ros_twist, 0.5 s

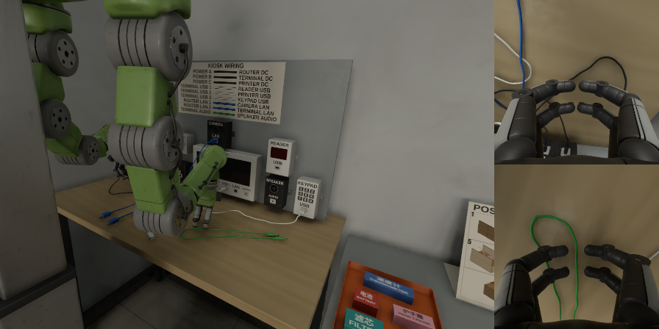R 372 -77 872, -7 12 -99, 86 50 0, 21, tips 18 -18 131, 18 18 131, -18 19 131, -18 -19 131. L 423 398 922, 4 1 -100, -17 99 0, 3, tips 19 10 131, 18 -9 130, -18 -10 130, -18 9 131. Base. Camera -247 -581 1336, 85 46 -28, 49 -87 6

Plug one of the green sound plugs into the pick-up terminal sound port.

right_twist: {linear: {x: 0.001, y: -0.001, z: 0.022}, angular: {x: -0.28, y: -0.17, z: 0.00}}
right_gripper: {position: 0.021}
right_thumb: {thumb_x: 0.000, thumb_y: 0.000, thumb_z: 0.000}
right_index: {index_x: 0.000, index_y: 0.000, index_z: 0.000}
right_middle: {middle_x: 0.000, middle_y: 0.000, middle_z: 0.000}
right_ring: {ring_x: 0.000, ring_y: 0.000, ring_z: 0.000}
left_twist: {linear: {x: 0.000, y: 0.000, z: 0.000}, angular: {x: 0.00, y: 0.00, z: 0.00}}
left_gripper: {position: 0.003}
left_thumb: {thumb_x: 0.000, thumb_y: 0.000, thumb_z: 0.000}
left_index: {index_x: 0.000, index_y: 0.000, index_z: 0.000}
left_middle: {middle_x: 0.000, middle_y: 0.000, middle_z: 0.000}
left_ring: {ring_x: 0.000, ring_y: 0.000, ring_z: 0.000}
cmd_vel: {linear: {x: 0.000, y: 0.000}, angular: {z: 0.000}}
